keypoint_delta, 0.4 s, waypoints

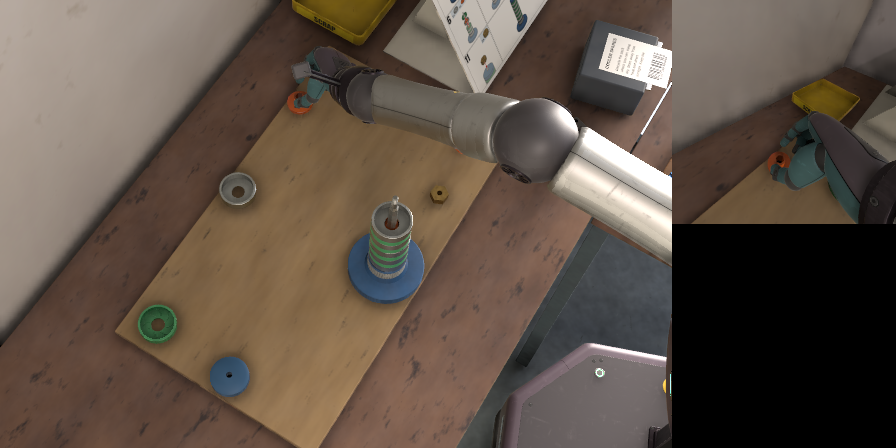R -45 1444 909, -50 87 3, 5 0 100, 19, tips 15 23 124, 16 70 125, 7 44 74, -10 40 66, -21 39 60. Camera 1500, 1 91 42, 100 -1 0

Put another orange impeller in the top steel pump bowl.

R500505500501500505500500493t500504500i499496500m500500500r500500500l500500500
